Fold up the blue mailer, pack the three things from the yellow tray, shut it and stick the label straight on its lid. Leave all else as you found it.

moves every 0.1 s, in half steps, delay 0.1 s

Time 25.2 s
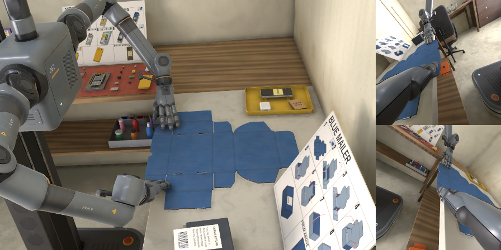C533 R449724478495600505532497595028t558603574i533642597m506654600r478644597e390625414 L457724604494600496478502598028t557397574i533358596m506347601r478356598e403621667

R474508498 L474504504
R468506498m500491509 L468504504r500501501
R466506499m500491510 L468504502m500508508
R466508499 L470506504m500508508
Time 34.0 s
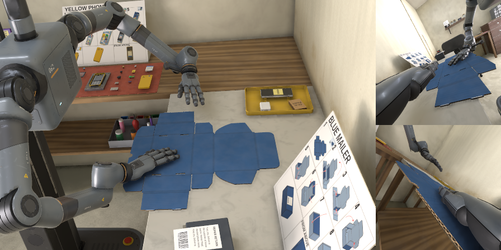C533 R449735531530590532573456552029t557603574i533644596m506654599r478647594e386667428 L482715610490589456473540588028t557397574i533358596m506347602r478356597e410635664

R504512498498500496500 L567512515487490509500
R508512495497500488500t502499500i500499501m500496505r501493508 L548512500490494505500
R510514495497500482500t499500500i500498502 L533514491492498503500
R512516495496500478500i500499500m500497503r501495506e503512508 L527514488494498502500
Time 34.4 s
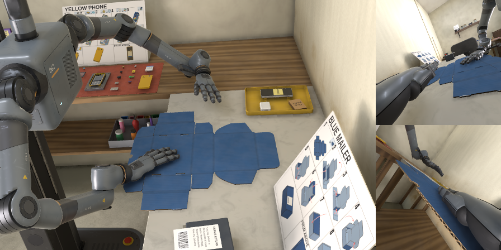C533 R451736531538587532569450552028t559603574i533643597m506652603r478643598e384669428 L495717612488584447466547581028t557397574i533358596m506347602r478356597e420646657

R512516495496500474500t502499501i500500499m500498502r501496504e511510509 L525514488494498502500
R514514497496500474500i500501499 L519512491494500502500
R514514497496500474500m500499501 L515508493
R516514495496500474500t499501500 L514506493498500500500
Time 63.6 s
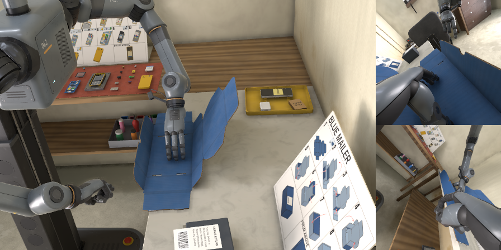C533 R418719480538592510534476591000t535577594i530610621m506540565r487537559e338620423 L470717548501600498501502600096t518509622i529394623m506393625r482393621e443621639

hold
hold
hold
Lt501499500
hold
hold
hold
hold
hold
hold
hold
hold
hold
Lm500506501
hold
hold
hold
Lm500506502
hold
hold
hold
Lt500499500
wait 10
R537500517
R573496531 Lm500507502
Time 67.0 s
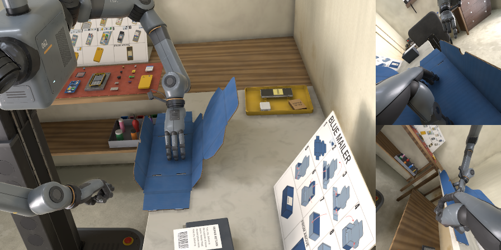C533 R419719481538592510534476591000t535577594i530610621m506540565r487537559e340622422 L470717548501600498501502600096t518509622i529394623m506393624r482393621e444621639

R582490520
R570486503502498502500 L496512504
R564484495504492506500
R562482495505488510500
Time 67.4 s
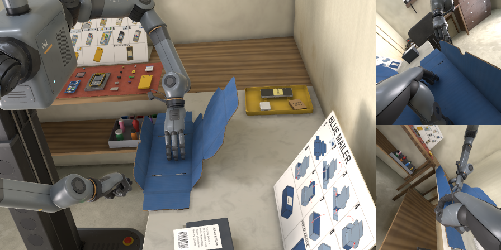C533 R434717484537592511534476591000t535577594i530610621m506540565r487537559e352625419 L470717548501600498501502600096t518509622i529394623m506393625r482393621e443621639

R564482501503486514500
R565486509501486518500e605482488
R561488517500484522500e602494498
R554492524498482526500
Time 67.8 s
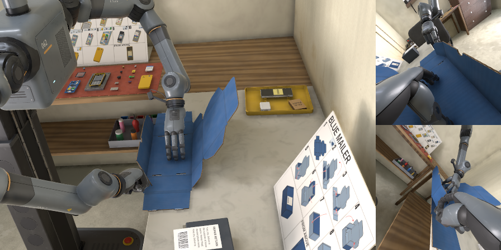C533 R448714485525595516527477594000t535577594i529610621m506540565r487537559e379620414 L470717548501600498501502600096t518508622i529394623m506393625r482393621e443621639

R544494527496482530500
R538496529496484532500 Lm500506502
R533496538496484530500i500501500
R528496548494480529500
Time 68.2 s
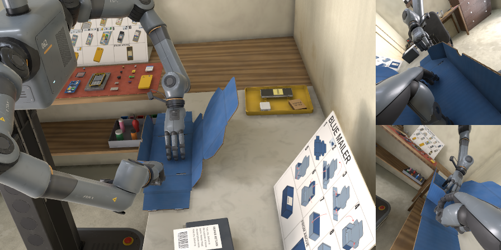C533 R456713490505599516520483597000t535577594i529609621m506540565r487537559e395619417 L470717548501600498501502600096t518508622i529394623m506393625r482393621e443621639

R516498555492478525500
R505498560490478521500
R491500561491476515500i500502499
R478502556493474509500
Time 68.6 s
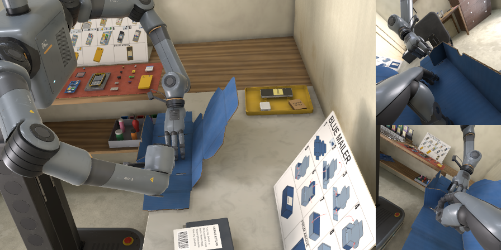C533 R458712500484598510507491599000t535577594i529609621m506540565r487537559e413621424 L470717548501600498501502600096t518508622i529394623m506393625r482393621e443621639

R481502536496482504500
R491500515498492502500
Lm500506501
R502500498
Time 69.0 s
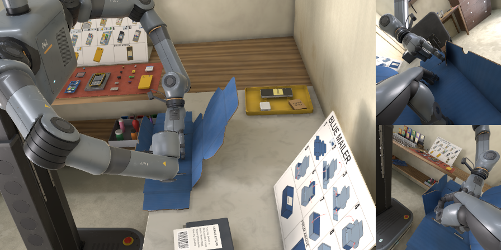C533 R455713508479598503494495600000t535577594i530610621m506540565r487537559e420622429 L470717548501600498501502600096t518508622i529394623m506393625r482393621e443621639

R513498483504510498500
R523498464506520496500
R520500450507524491500
R512500445507524487500
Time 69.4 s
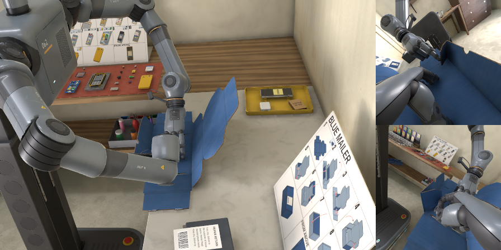C533 R457712505481598507501493600000t535577594i530611620m506540565r487537559e417622427 L470717548501600498501502600096t518508622i529394623m506393624r482393621e444621639

R498502448507520481500i500499500 Lm500505502
R487502459506516477500
R481504463506516477500
R481504465506516477500
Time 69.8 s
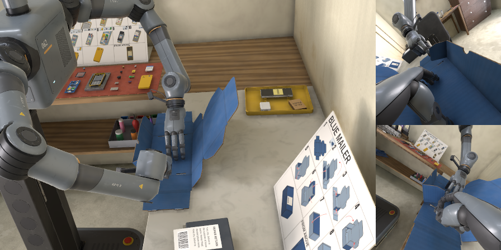C533 R458712494495599514515487598000t535577594i530610620m506540565r487537559e403620419 L470717548501600498501502600096t518508622i529394623m506393625r482393621e443621639

R486502475503510484500
hold
Lt500501501
Lt499503500
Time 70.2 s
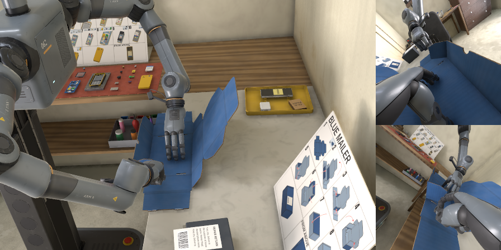C533 R455713489508598516520483596000t535577594i530610620m506540565r487537559e393619416 L470717548501600498501502600096t518508622i529394623m506393625r482393621e443621639

R502502500 Lt499504500m500505501
hold
Lt500501500
Lt500499500
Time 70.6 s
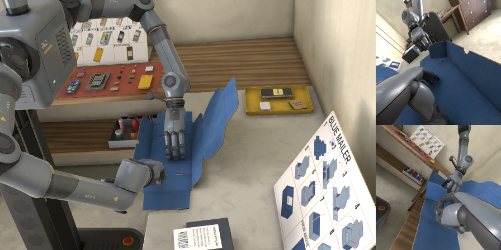C533 R455713489507598516520483596000t535577594i530610620m506540565r487537559e393619416 L470717548501600498501502600096t517512622i529394623m506393624r482393621e443621639

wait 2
Lt501499500
hold
R513500481501500508500 Lt501498500
R532500445504498522500 Lt501497501
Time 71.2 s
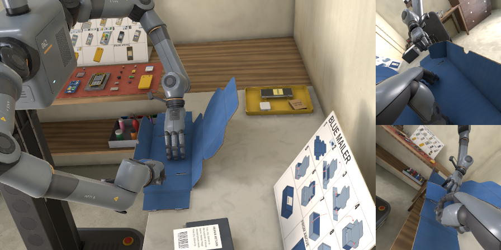C533 R456713488505599516521483596000t535577594i530610620m506540565r487537559e394619416 L470717548501600498501502600096t517510622i529394623m506393624r482393621e443621639

R553500426506498530500
R565500431506498532500
R577500452506498528500
R589498477504498522500 Lt500498500
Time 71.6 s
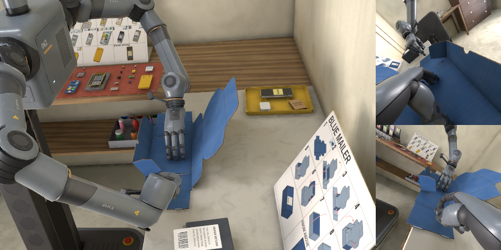C533 R466712475486597521523483596000t535577594i530610620m506540565r487537559e401621419 L470717548501600498501502600096t518509622i529394623m506393624r482393621e443621639

R598500491501500518500
R602500494501500518500
R592504497501500516500
R579510504501500514500
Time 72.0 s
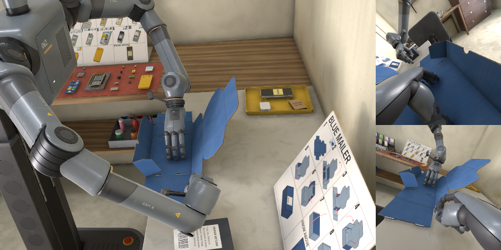C533 R486712473472593524525483595000t535577594i530610620m506540565r487537559e420630432 L470717548501600498501502600096t518509622i529394623m506393624r482393621e443621639

R550520518501500508500
R515532535 Lm500505502
R489536539498502500500
R476528534498504498500e484494471
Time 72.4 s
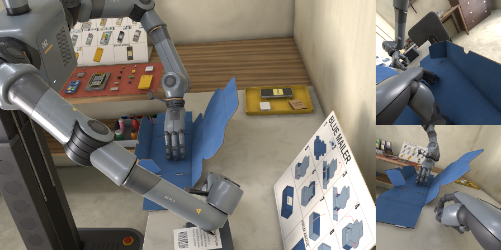C533 R493717479467591525526484595000t535577594i530610620m506540565r487537559e431639449 L470717548501600498501502600096t518509622i529394623m506392625r482393621e444621639

R465510521498506496500e469472440
R451486510500508496500e450462420 Lt499498501m500506502
R442472504497512492500
R440470509495516488500
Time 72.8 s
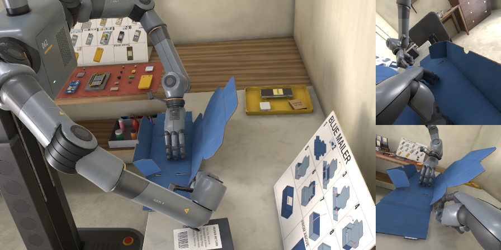C533 R485717482471592525530484594000t535577594i530610620m506540565r487537559e425634438 L470717548501600498501502600096t518509622i529394623m506393625r482393621e443621639

R439474517493520486500
R438480525489524485500 Lt500499500
R442484532487526485500i500500501
R447488538485528489500 Lm500505501
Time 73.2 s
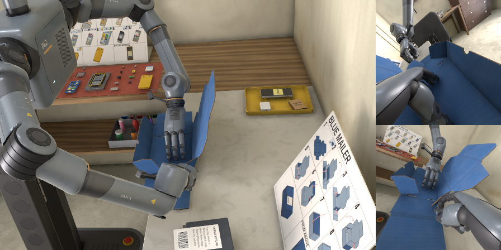C533 R471712487487597519546489588000t535577594i530610621m506540565r487537559e406621420 L470717548501600498501502600096t517508623i529394623m506393625r482393621e443621639

R453492542483528493500
R461494545484530497500
R472494548486528499500i500499500
R483492545490524501500
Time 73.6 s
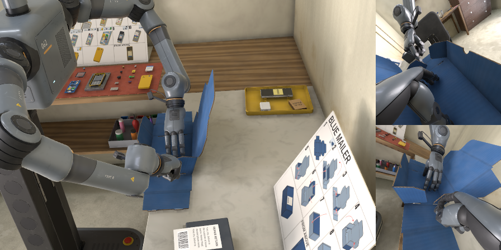C533 R463710494493599511562496578000t535577594i529609622m506540565r487537559e405613419 L470717548501600498501502600096t517508623i529394623m506393624r482393621e443621639

R489494545492520503500e603410560
R493494543490524503500i500502499e613404586
R503494542488530499500i500503499e597426591
R511500541484532497500i500503498e574464581
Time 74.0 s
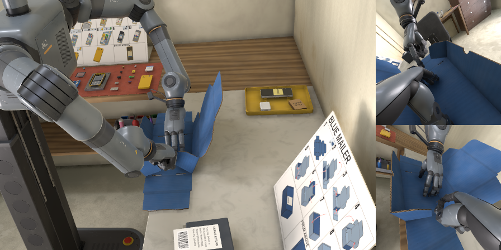C533 R461708504494600506575501566000t535577594i529608621m506540565r487537559e425594431 L470717548501600498501502600096t517508623i529394623m506393624r482393621e443621639

R517504543484532495500e560492572
R515506533488524495500i500502499e542502555
Re520504529
R502502506498502500500i500501500 Lt501500500
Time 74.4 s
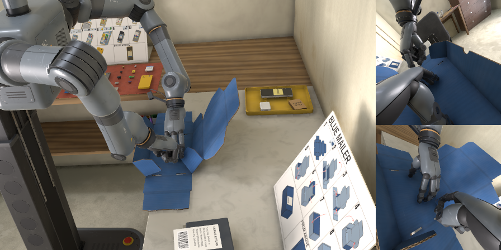C533 R464709512498600497587503549000t535577594i530611620m506540565r487537559e438590446 L470717548501600498501502600096t517508623i529394623m506393624r482393621e444621639

hold
R497502490502492502500e482512471
R488500469508480505500e449520430
R484500451514470505500e421530406
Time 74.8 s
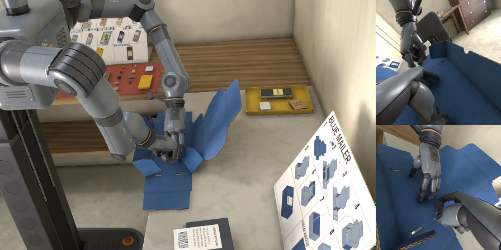C533 R463709510496600499583504555000t535577594i530611620m506540565r487537559e434591440 L470717548501600498501502600096t518508623i529394623m506393624r482393621e444621638

R492502442516466503500e402546403
R504506444516464503500i500499500e395564412
R516508445514466503500e397580432 Le506498494
R525510440514468501500e410580453
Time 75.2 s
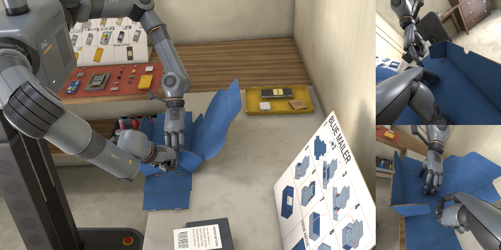C533 R462709500494599508569498573000t535577594i530610620m506540565r487537559e419600425 L470717548501600498501502600096t518508623i529394623m506393624r482393621e443621639

R529510440516468501500e434572473
R525504458516476501500 Lm500505502
R513504481508488499500
hold
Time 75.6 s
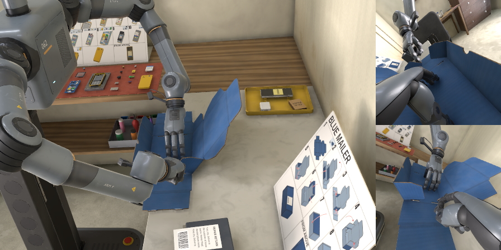C533 R467711489491598517552490585000t535577594i530610620m506540565r487537559e405615419 L470717548501600498501502600096t518508623i529394623m506393625r482393621e444621639

R502500504
hold
hold
Lt499500500
hold
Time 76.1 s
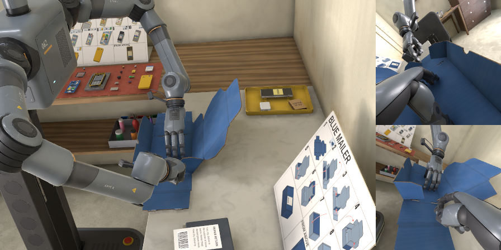C533 R467711490491598517552490585000t535577594i530610620m506540565r487537559e405615419 L470717548501600498501502600096t517508623i529394623m506393625r482393621e444621639

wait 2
R494492468510496495500 L502472504
R485484439521494490500 L508434501
R481482433523496490500 L510418495502498504500t500503500m500499500
R480484445519498491500 L502434496499492508500t500504500m500496499
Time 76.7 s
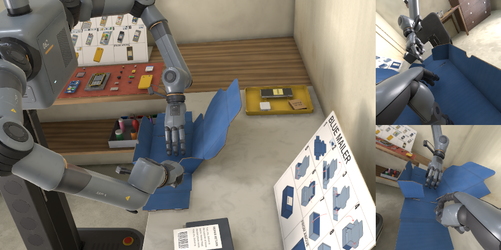C533 R466709484494597523550483585000t535577594i530610620m506540565r487537559e398616417 L471711548500600499501501600096t517508623i529394623m506397626r482393621e444615639

R483488467512502493500 L498462498495480512500t500504499m500496498
R487492487508504495500 L492484501493472517500
R488494495506506496500 L490494501493470519500
R486496495506508496500 L488494501493470519500
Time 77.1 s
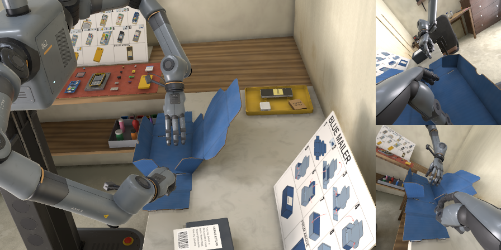C533 R462706476499594533549471582000t535577594i530610620m506540565r487537559e389615415 L470701547492600496488503599096t517513622i529394623m506393625r482393621e443610642

R483496491506508496500 L486494499493470517500
R483494491506506496500 L486494499493470517500
R486494495506506496500 L488494501493470517500
R486494495506508496500 L488494501491470519500
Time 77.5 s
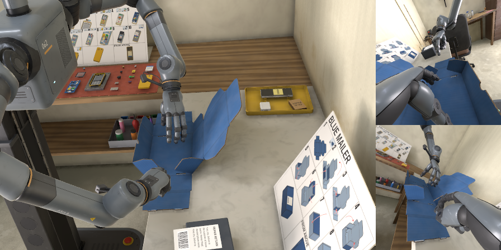C533 R459705475504593537552466578000t535577594i530610620m506540565r487537559e384614414 L467700547481597487465505594096t517513622i529394623m506393624r482393621e441609645

R486494495508508497500 L488494501491470519500
R485494493506506498500 L486494499493470517500
R485494493506506496500 L486494499493470517500
R485496493506506496500 L486494499493470519500
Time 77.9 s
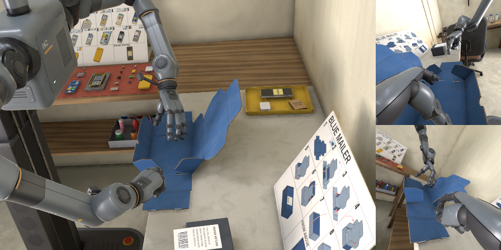C533 R456703474509591541555461574000t535577594i530610620m506540565r487537559e379612413 L464699547473593476444505583096t517513622i529394623m506393624r482393621e438608648

R485496493508506495500 L486496501493470519500
R487494493506508496500 L488494501493470517500
R485494493506508496500 L486494501493470517500
R484494495506506496500 L486494501491470517500
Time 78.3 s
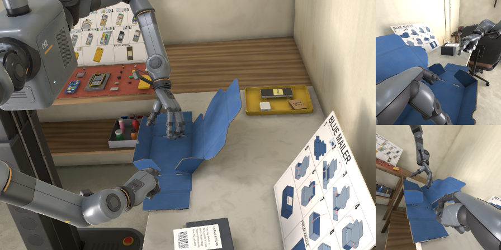C533 R454702472514588545558456569000t535577594i530610620m506540565r487537559e375611413 L461697547468588464426500568096t517513622i529394623m506393624r482393621e436607650

R485494493506506496500 L486494501491470517500
R486494495506508496500 L486494499493468519500e485506511
R486496495506508496500 L486496499493470519500e479514516
R485496493508506495500 L484496501493470517500
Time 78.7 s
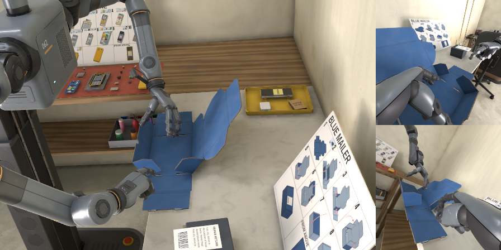C533 R451701471519586548559451564000t535577594i530610620m506540565r487537559e372609413 L458696546466581451413493549096t517513622i529394623m506393624r482393621e433607653

R485494493508506495500 L486494501493470517500
R485494493506506498500 L486494501493470517500
R485494493506506498500 L484494499491470517500e471524516
R488494495506506496500 L486494499493472517500e471524516
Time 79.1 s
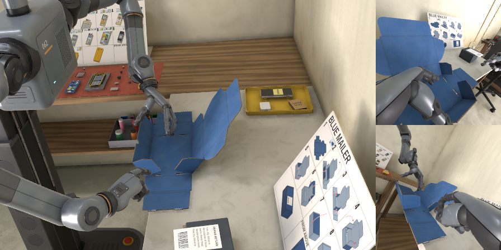C533 R447699470525582551561446558000t535577594i530610620m506540565r487537559e369606413 L454694546469573439405482526096t517513622i529394623m506393624r482393621e426612657

R492496497 L492498501497482510500e485512509
L496500500498494502500e494506502
R500502500500502500500
L502500500
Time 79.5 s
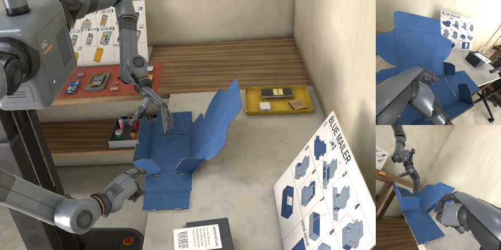C533 R446698469527581552561444555000t535577594i530610620m506540565r487537559e368605413 L452694546472569433404477516096t517513622i529394623m506393624r482393621e424613658

hold
hold
hold
R498498502
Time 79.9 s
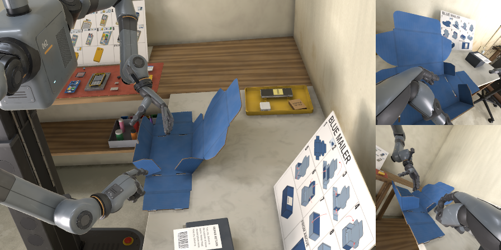C533 R446699469528581552562444555000t535577594i530610620m506540565r487537559e368605413 L452694546472569433404477516096t517513622i529394623m506393624r482393621e424613658

hold
hold
R500500500500498500500
hold
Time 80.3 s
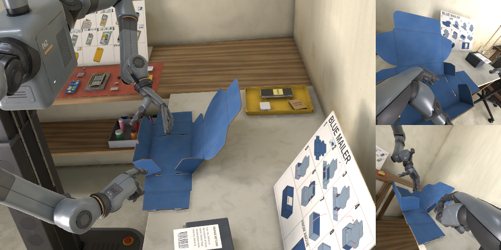C533 R446698469528581552562444555000t535577594i530610620m506540565r487537559e368605413 L453694546472569433404477516096t517513622i529394623m506393624r482393621e424613658

hold
Rt500498502
Rt499484515i500499501m500498511r500499505
Rt493453530i500497503m500511540r501499527
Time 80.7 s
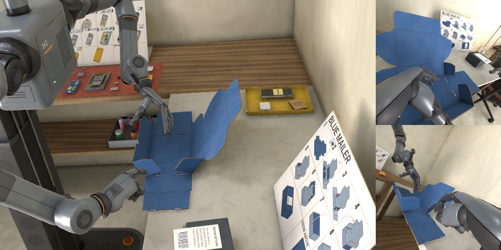C533 R446698469527581552561444555000t535577595i530610620m506540565r487537559e368605413 L453694546472569433404477516096t517513622i529394623m506393624r482393621e424613658

Rt488427526i500496503m500542555r499521554
Rt485431512m500565543r496557554
Rt488454499m500554518r495568530
Rt493478495m500526502r496541507
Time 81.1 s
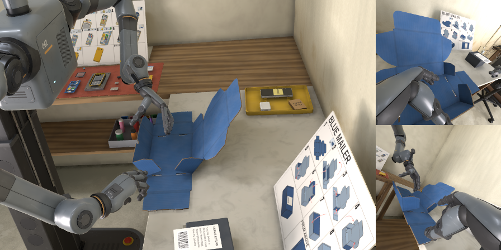C533 R446698469527581552561444555066t524509626i529607623m506577623r486558615e368605413 L453694546472569433404477516096t517513622i529394623m506393624r482393621e424613658

Rt497491497m500510499r498518498
Rr499509499
hold
hold
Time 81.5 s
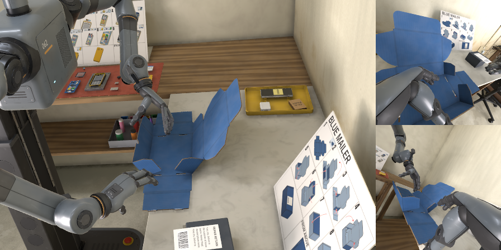C533 R446698469527581552561444555096t517487622i529606623m506606625r482605622e368605413 L453694546472569433404477516096t517513622i529394623m506393624r482393621e424613658

hold
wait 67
R498500502502502500500
R498504504508514499500 L496504500
R498506506514526497500 L494508500
